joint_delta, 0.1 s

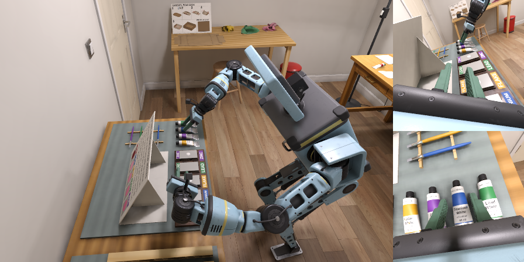R joints 143 68 -114 122 -128 63 73, 576 -347 49, 64 -8 -76, -13 -99 0, 46. L joints 109 26 -52 52 -45 84 -107, 660 113 168, -13 -97 -20, -83 22 -51, 28. Torso joints 256. Base. Camera 736 840 972, -15 -77 -63, -98 20 -1

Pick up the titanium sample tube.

R475496496490474484512500
